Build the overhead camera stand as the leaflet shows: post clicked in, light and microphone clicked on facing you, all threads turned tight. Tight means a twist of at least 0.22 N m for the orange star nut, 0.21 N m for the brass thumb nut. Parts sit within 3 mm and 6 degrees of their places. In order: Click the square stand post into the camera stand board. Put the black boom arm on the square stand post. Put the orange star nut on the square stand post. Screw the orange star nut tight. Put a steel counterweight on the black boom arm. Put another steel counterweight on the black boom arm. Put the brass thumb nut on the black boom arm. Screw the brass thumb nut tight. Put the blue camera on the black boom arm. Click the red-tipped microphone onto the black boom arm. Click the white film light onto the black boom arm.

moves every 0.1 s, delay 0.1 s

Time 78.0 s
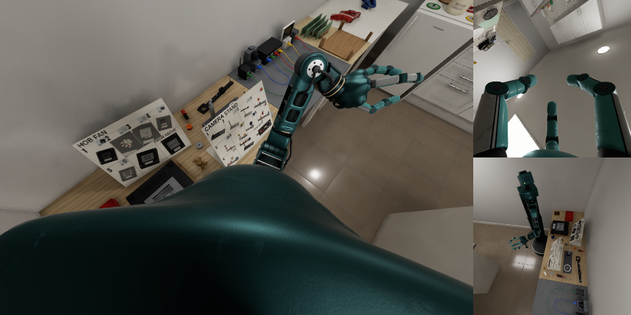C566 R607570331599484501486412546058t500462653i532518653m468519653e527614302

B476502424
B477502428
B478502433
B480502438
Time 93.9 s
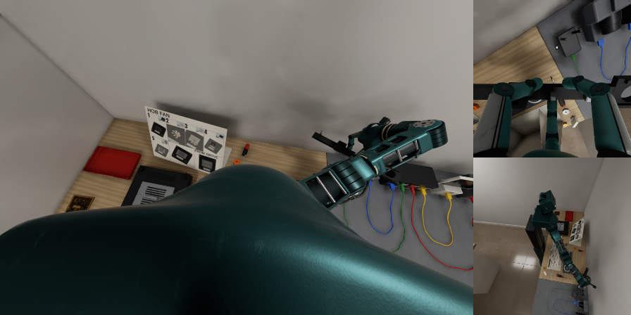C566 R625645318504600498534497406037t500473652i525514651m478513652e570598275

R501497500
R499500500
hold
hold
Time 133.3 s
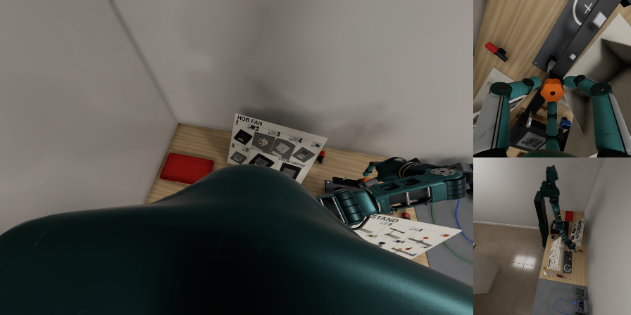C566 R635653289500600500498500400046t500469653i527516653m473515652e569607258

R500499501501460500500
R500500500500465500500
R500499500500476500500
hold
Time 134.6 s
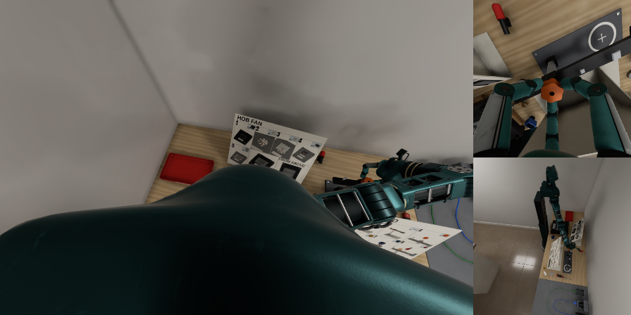C566 R635653289500600500535500406034t500475652i522512652m477513652e578594259

R499500500500551500500t500515494i482489490m519489490
R499500500500554500500t500512495i485491492m516491492
R499500500500555500500t500510496i487493494m513492494
R499500500500555500500t500509497i489494495m512493495
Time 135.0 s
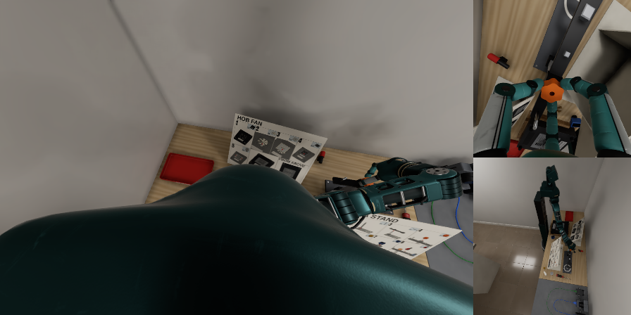C566 R635653289500600500464500407033t500475652i521512651m478513652e567610258

R499500500500555500500t500508497m511494495
R499500500500543499500i490494496
R499499501499523499500t500507497m510494496
R499499501499507500500i491495496
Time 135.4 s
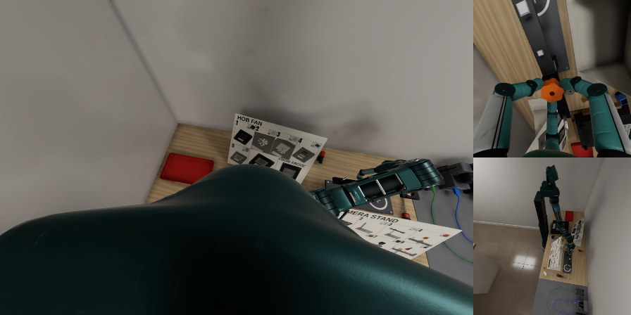C566 R635653289500600501414501450034t500475652i521512651m477513652e560617261

Rm509495496
hold
Rt500504499i495497498m505497498
R499500500500499500500t500500501i500500501m501500500
R499500500500495500500t500499500i501500500m499500500
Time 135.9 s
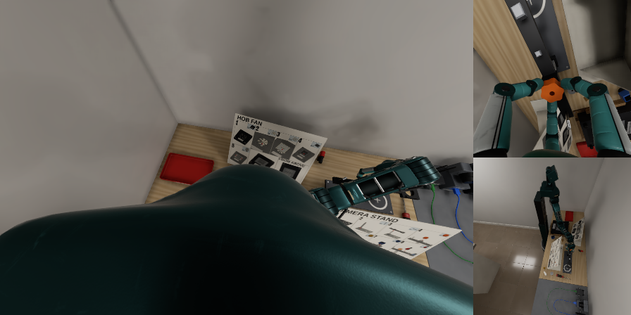C566 R635653289500600500412500452034t500475652i522513652m477513652e560617262

R500500500500488500500t500498500i501501500m499501500
R500500500500475500500t500498499i502501499m498501500
R500500500500461500500m498501500
R500500499500452500500
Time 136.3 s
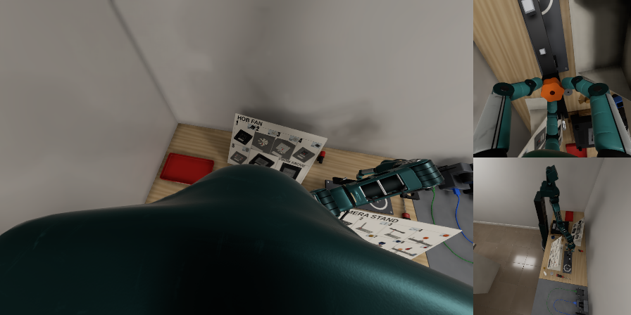C566 R635653289500600500423500436039t500472652i524514652m476514652e561616260

R500500500500448501500t500499500
R501499500500448500500
R501499500500448500500t500499501i501501501m499501500
R500500500500451500500
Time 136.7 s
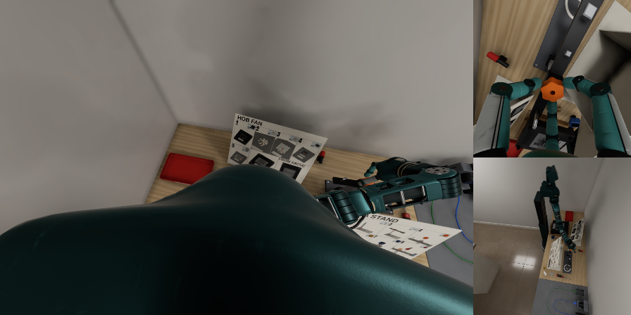C566 R635653289500600499484499401041t500471652i525514651m475515652e569608258

R500499500501456500500t500499500
R500499500501461500500t500499500i501500500
R500499500500474500500
R499500501500488501500
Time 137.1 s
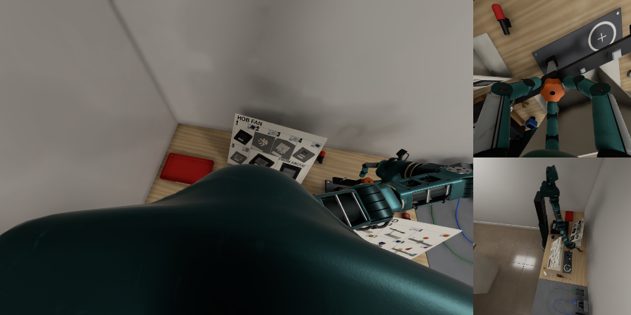C566 R635653289501600500546500411044t500470652i526515652m474515652e578593260

hold
hold
R500500499500501500500t500501500
R500500499500502500500
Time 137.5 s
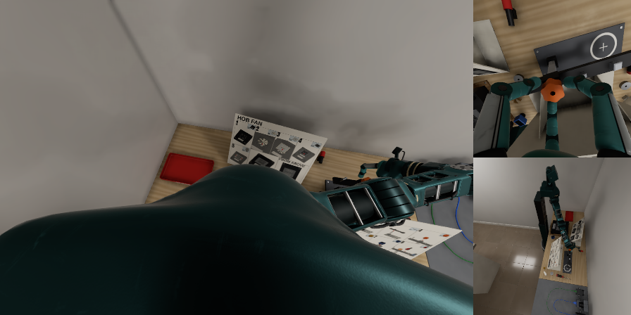C566 R635653289500600500556500417044t500470652i526515652m474515652e581587260

R500500500500504500500t500509497i489493496m511493496
R500500500499509499500t500502500i499499500m501499500
R500500500499523500500t500504499i495497499m505497499
R500500500500537500500t500515494i481489491m519489491
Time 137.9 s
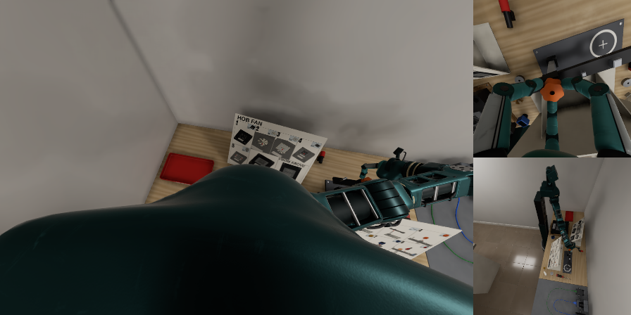C566 R635653289500600500550500413036t500474651i523513651m477513651e579591260

R499500500500547500500t500527486i468481479m533481479
R499500500500552499500t500527486i469482479m532481478
R499499500500554499500t500523488i473484482m528484482
R500499500500555500500t500520491i476486486m525486485
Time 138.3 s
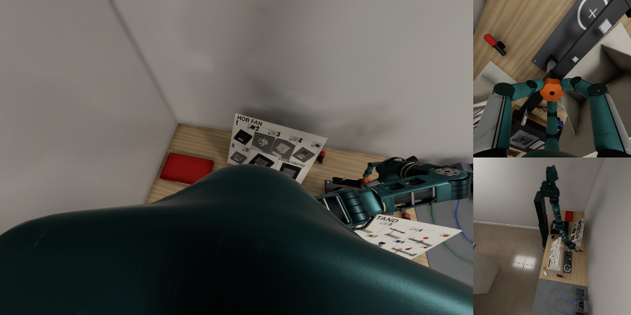C566 R635653289500600499490499400032t500475651i521512651m479512651e570607258

R500499500500556500500t500518492i478487487m523487487
R499499500500555499500i479488488m522487488
R500499500500541499500t500517493i480488489m521488489
R500499500500520499500m520488489
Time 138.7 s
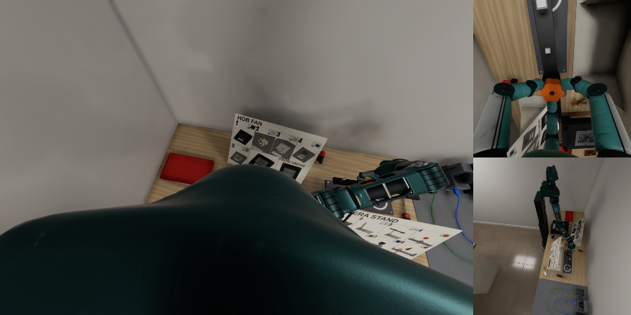C566 R635653289499600499423499437033t500475651i521512651m479512651e561616260

R500499500500506500500t500516493i481489490m520488489
Rm519489489
Rt500515494i482489491m519489490
Rt500514494i483490491m517490491
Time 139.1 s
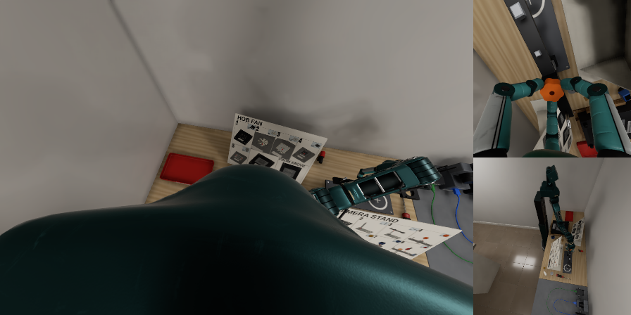C566 R635653289499600500412500452033t500475651i521512651m478512651e560616262

Rt500507497i492495496m509495496
R500499500500499500500t500499500i499500500m501500500
R500499500500494500500i501500500m499500500
R500499500500487500500t500499500i501501500m499501500
R500500500500474500500t500499500
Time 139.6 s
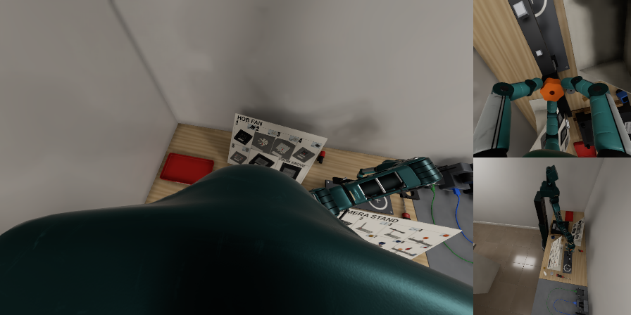C566 R635653289500600500415500447037t500473651i523513652m477513652e561616261

R499500500500460500500
R500501499500451500500t500499500
R500500500500448500500
R500500500501447500500
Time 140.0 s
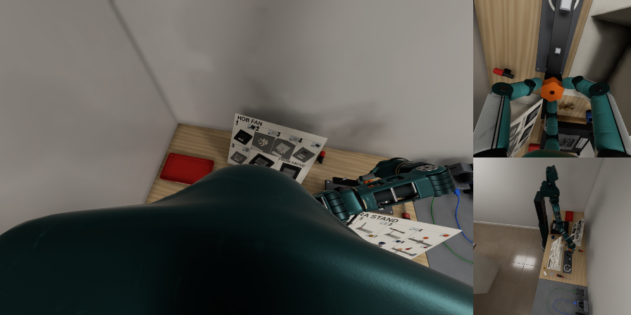C566 R635653289500600499458499409039t500472652i524514651m476514651e565613259

R500499500501447500500m499500500
R501499500501452500500
R501499501500458500500
R500500501500462500500t500499500i501501500m499501500
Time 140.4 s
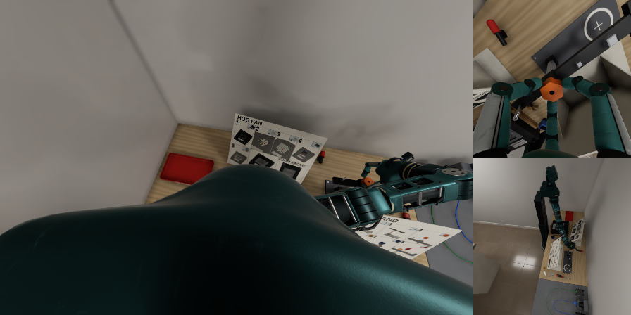C566 R635653289501600500528500404039t500472651i524514651m476514651e574601258

R499499501500474500500
R499499500
R500500499500498500500
Ri501501501
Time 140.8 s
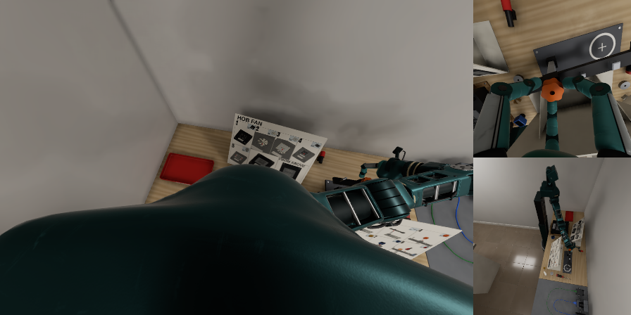C566 R635652289501600500555500417041t500471652i525514651m475515652e580589260

Rt500499501m499501501
Rm500500501
R500500500500501500500t500500501i498499500m501499500
R500500500500502500500t500512496i484491494m515491494
R499500500500504500500t500504500i497498500m503498500
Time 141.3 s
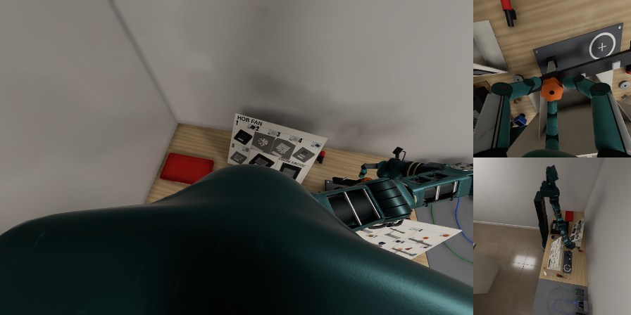C566 R635652289501600500555500417043t500470652i526515652m475515652e580588260

R499500500500507500500t500510496i489493495m512493495
R500500500500520500500t500517492i479488488m522487488
R500501500500537500500t500519491i477487486m524486486
R500500500500549500500t500515494i481489490m520488490
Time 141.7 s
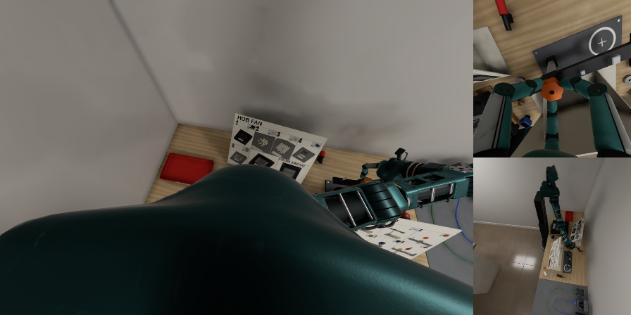C566 R635653289501600500543500410033t500475651i521512651m478513651e578594259

R500500500500553500500t500514494
R499500500500555500500
R499501500500556500500i482490491
R500501500500555500500
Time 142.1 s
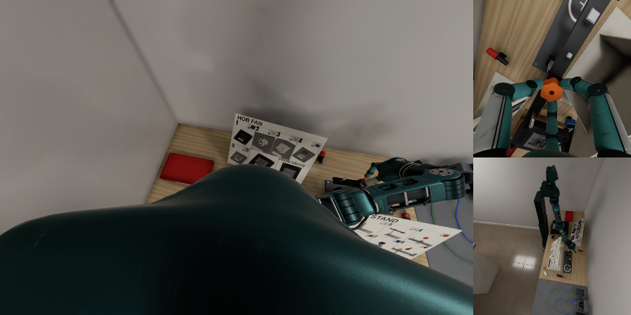C566 R635653289500600500471500404033t500475651i521512651m478512651e567610258

R499501501500555500500
R500501501500541499500
R500501501500520499500t500514494i482490491m519489490
hold
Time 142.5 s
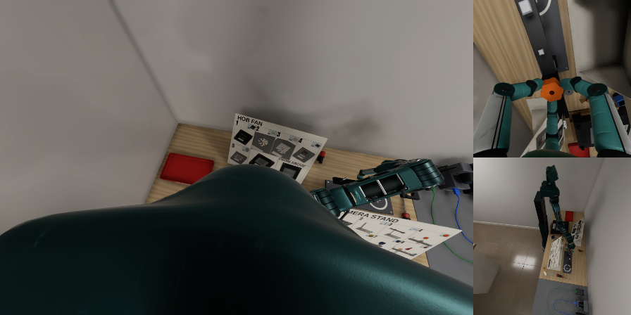C566 R635653289500600500415500448033t500475651i521512651m478512651e561617261

hold
Rt500513495i483491492m518490491
Rt500506498i492495497m509495497
R500500500500498501500t500499500i500500501m500500501
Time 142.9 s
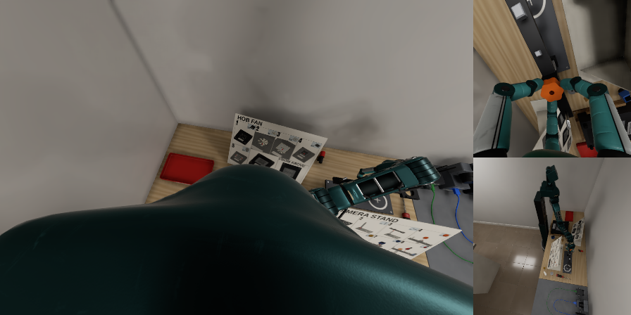C566 R635653289500600500413500451033t500475651i521512651m478512651e560617262

R500501500500491500500i501500500m499500500
R500501500500483500500t500499500i501501500m499501500
R500501500500468500500t500499500m499501499
R500500500500456501500
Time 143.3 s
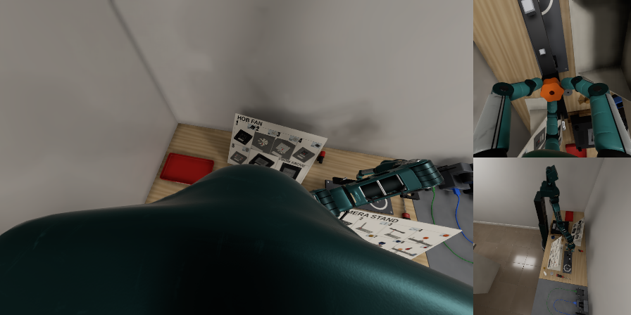C566 R635653289500600500422500437037t500473652i523513652m477513652e561616261

R500500500500449500500i500500499
R501499500500448500500
R501500500500448500500
R501500500500449500500
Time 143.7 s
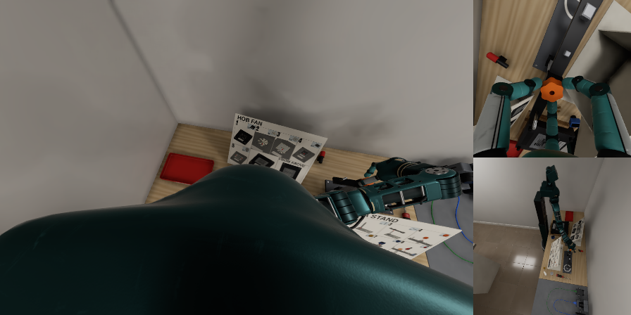C566 R635653289500600499483499401039t500472652i524514651m476514651e567610258

R500500501501454500500
R500499501501461501500
R500499500500467501500
R500499500500479500500
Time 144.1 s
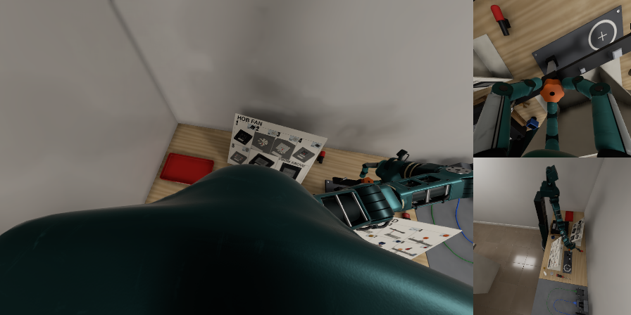C566 R635653289500600500544500410039t500472652i524514651m476514651e577595259

hold
hold
hold
hold
Rt500501501i501500502m500500501
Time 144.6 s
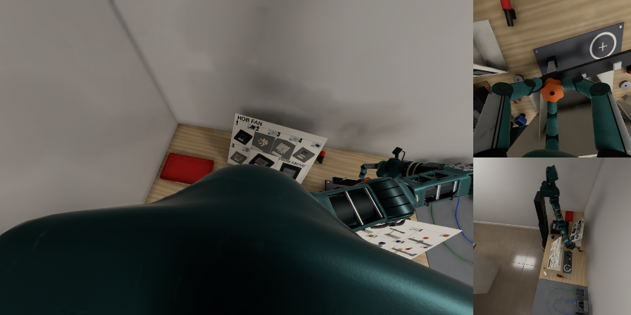C566 R635653289500600500555500417039t500472652i524514651m476514651e581587261

R500500500500502500500t500502500i499499500m502499500
R500500500500504500500t500513495i484491493m517490493
R500500500500509500500t500501500i499500500m501500500
R500500500500522500500t500509497i490494496m511493495
R500499500500535500500t500518492i479488489m522487488
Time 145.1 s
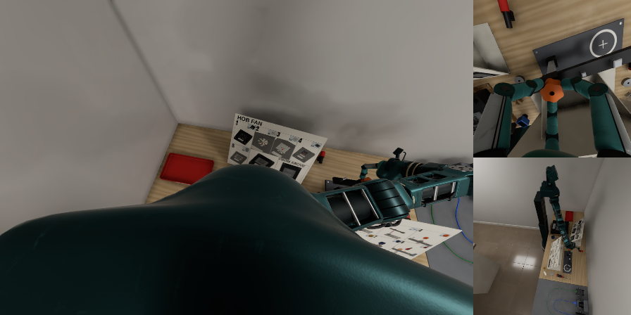C566 R635653289500600500550500413034t500475651i522513651m477513651e579590260

R499500500500545500500m522487488
R499500500500551500500t500512495i486492494m515491493
R499499500500554500500m514492493
R499499500500555500500t500512495m515491493
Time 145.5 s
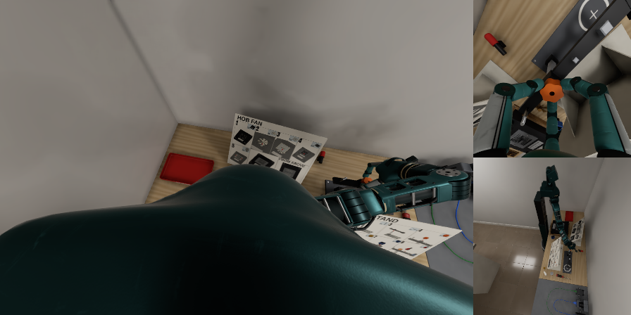C566 R635653289499600500492499400033t500475651i521512651m478513651e570606258

R499499500500555500500t500513494i484491492m516490492
R499499500500555500500
R499499501500543499500t500513495i485491493
R499499501500522499500m515491493
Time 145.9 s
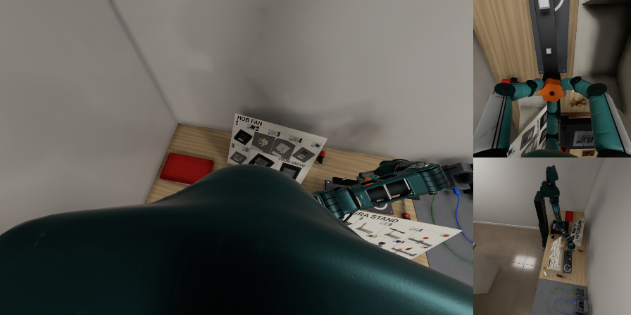C566 R635653289499600500424499435033t500475651i521512651m478513651e561616260

hold
R500499501499501500500t500510496i488493495m512492495
Rt500507497i492495496m509494496
Ri492495497
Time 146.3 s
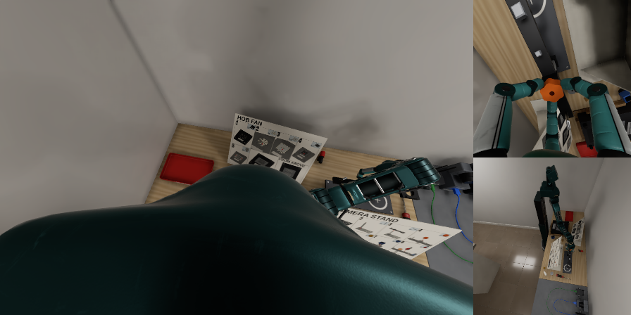C566 R635653289500600500413500451033t500475652i521512651m478513651e560617262

Ri492495497m508494497
Rt500504499i496497499m504497499
R499499500500499500500t500501500i499500500m501500500
R499499500500495500500t500499500i501500500m499500500
R500500500500488500500t500499500m499501500
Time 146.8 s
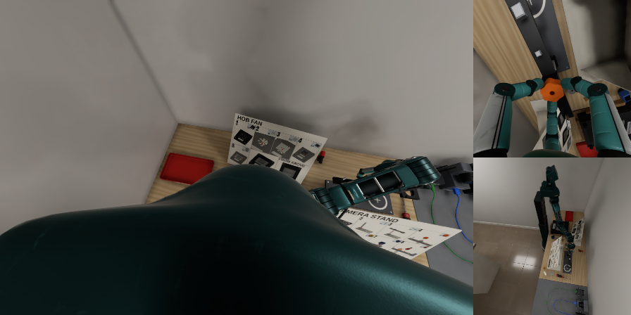C566 R635653289500600500413500451035t500474652i522513652m477513652e560617262

R500500500500476501500t500498499i501501499m498501499
R499500500500461501500
R500500500500451500500
R500500500501448500500
